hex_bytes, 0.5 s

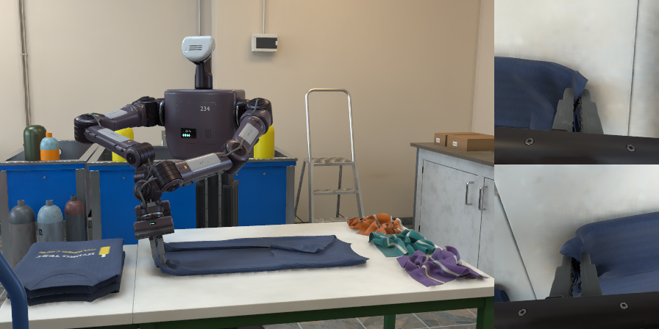R -287 513 1644, 17 98 -11, 97 -15 17, 8. L -250 513 1442, 20 92 -35, -97 15 -17, 7. Base. Camera 1349, 0 16 99, 100 0 0

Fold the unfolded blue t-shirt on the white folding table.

7B09B66099127FE7DAF0D8AD6626356CE7FD780F17800800800
